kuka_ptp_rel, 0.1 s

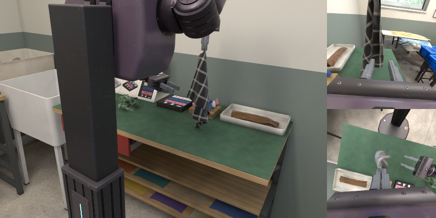R joints 133 -3 -136 79 -62 61 -40, 500 -36 1217, -19 -8 -98, -39 92 0, 2. L joints 66 54 -111 90 2 50 52, 450 76 1020, -4 -98 -20, -100 4 1, 35. Torso joints 876. Base. Camera -546 -568 1404, 76 53 -38, 58 -81 2

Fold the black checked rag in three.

R: PTP_REL {A1 0.12, A2 -0.78, A3 -0.32, A4 -0.51, A5 -0.37, A6 0.28, A7 -3.33}
R: GRIP(0.0)
L: PTP_REL {A1 -0.27, A2 -0.61, A3 0.26, A4 -0.32, A5 0.17, A6 0.32, A7 0.09}
